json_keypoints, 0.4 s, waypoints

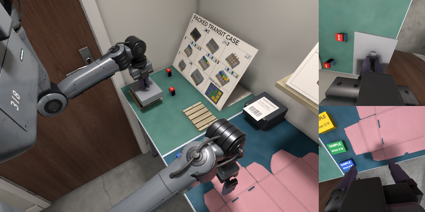R 414 -168 134, 0 0 -100, 0 -100 0, 94. L 354 340 108, 0 0 -100, -99 -14 0, 13. Base. Camera 239 -351 739, 15 64 -75, 92 -37 -13
{"right": {"points": [413.9, -167.9, 253.8, 413.9, -110.8, 133.9, 413.9, -224.8, 133.8]}, "left": {"points": [354.7, 340.9, 228.3, 337.8, 338.0, 108.3, 370.8, 342.7, 108.2]}, "base": [0.0, 0.0, 0.000]}

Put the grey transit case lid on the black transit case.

{"right": {"points": [414.1, -168.1, 253.9, 414.1, -111.1, 133.9, 414.1, -225.1, 133.9]}, "left": {"points": [351.5, 387.6, 219.0, 337.3, 386.0, 99.0, 365.2, 389.2, 99.0]}, "base": [0.0, -0.2, 0.000]}
